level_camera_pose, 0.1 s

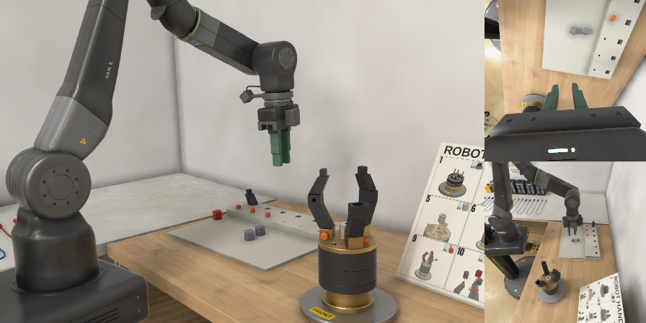R 79 235 1202, 3 100 -2, 54 0 84, 26. Base. Camera 466, -1 19 98, 100 4 0
R520559551503600498554500584026 B500500500

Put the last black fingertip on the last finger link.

R517563565502600499558499582026
